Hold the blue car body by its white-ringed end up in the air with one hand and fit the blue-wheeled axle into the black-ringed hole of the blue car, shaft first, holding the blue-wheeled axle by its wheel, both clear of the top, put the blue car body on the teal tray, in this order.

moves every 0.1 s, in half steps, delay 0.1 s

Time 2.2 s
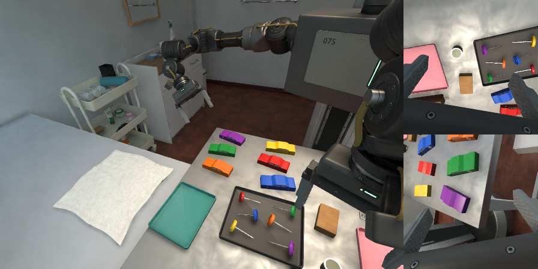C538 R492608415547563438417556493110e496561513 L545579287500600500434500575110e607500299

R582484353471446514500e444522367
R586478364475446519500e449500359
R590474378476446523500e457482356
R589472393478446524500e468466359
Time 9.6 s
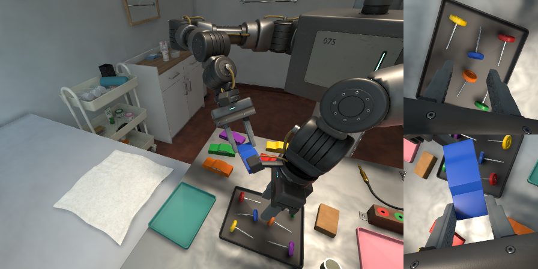C538 R522594352527578443404524488040e479539449 L530611318474596507528500596046e601516294

R470466506493552473500 L497504509501502497500
R478474503493536479500 L498504507
R488484502494522487500 L497504505500500500500
R494492500497512492500
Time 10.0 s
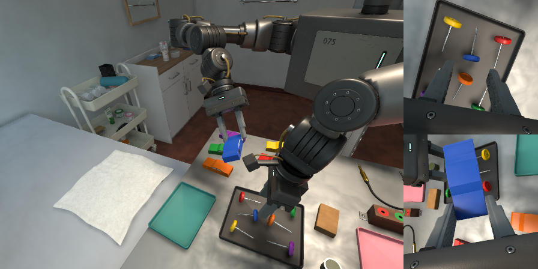C538 R516588353518570431412542520040e479540458 L529612319475596508529499596046e599517295

L499500503
hold
hold
hold
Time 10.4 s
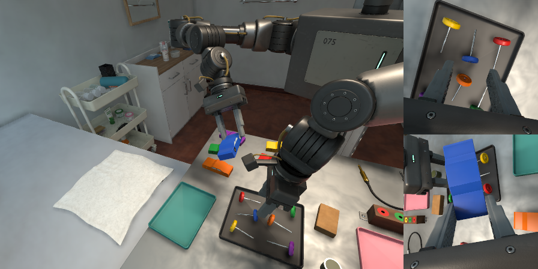C538 R515587353517569429414546524040e479540459 L528612320475596508529500596046e599517295

L500512500e496502501
L500526500500498500500e492512501
L498542501e487526500
L498550501501498502500e489534497
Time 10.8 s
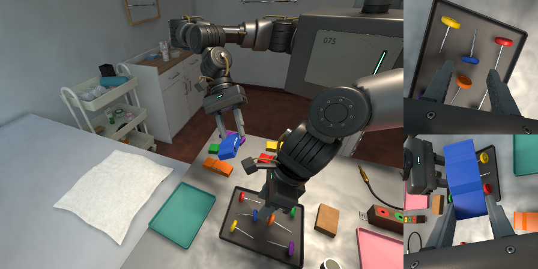C538 R515587353517569429414545524040e479540459 L528616320475596508528500596046e598518296

L499550503
L500540500
L501528502
L500518500
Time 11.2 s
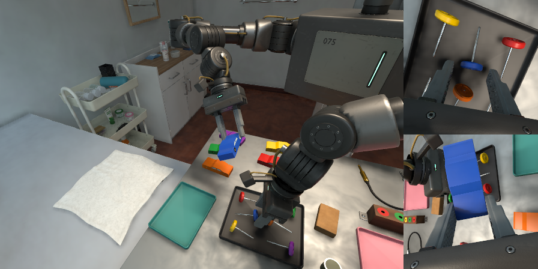C538 R515587353517569429414545524040e479540459 L528626320474596508527500596046e596526295

hold
hold
hold
L502500499500498500460
L500500500500498500460
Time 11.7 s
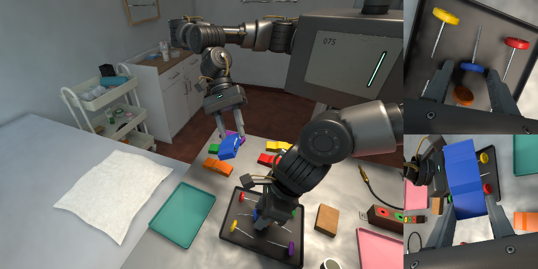C538 R515587353517569429414545524040e479540459 L528627320474596508527500596046e595527295

L500500500500500500460
L500498500500502500466
hold
hold
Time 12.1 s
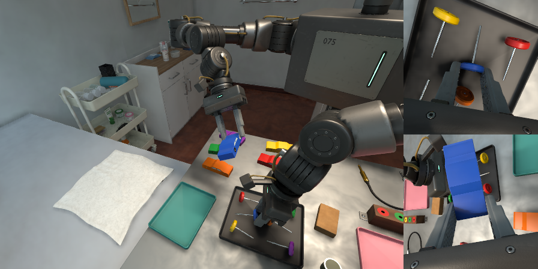C538 R515587353517569429414545524040e479540459 L528627320474596508527500596029e595527295

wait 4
R497500499499502503500 L501488502
R494504496497502505500 L501474502
R488508489496502508500 L500450500502498499500
R484510484495504510500 L500432500506498498500
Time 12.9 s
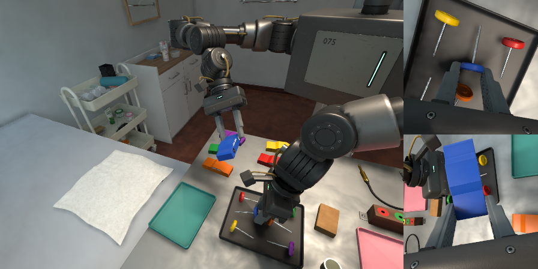C538 R514587353515568429413544524040e479540459 L528623320474596508527499596029e596525295

R479514480494506513500 L501410502513496496500e523446501
R475518477492506515500 L501400504522494491500e527446499
R473518475492506515500 L499394504530492488500e527456498
R473518475494506515500 L500396506535492486500e522470497
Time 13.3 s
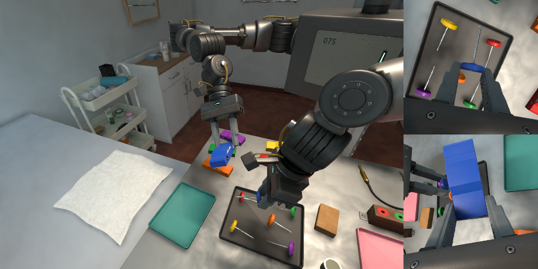C538 R509590348506566425410537526040e479543456 L528604321477596518523487596029e601515295

R479514480496506512500 L497404505535490486500e513478502
R484510484495504510500 L494412506533492485500
R491504492 L486436509525494487500
R495502497499502503500 L477460512516496492500
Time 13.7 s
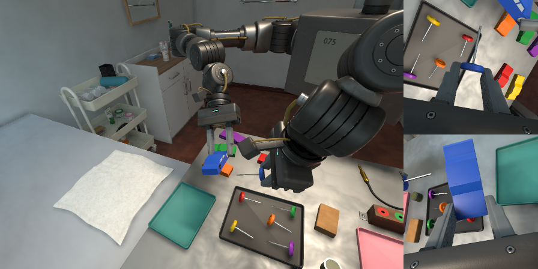C538 R505593344498564423409530527040e479546454 L527585322485591539515463592029e604510295

L472486509
L472502509504500499500
L478506505
L487504504
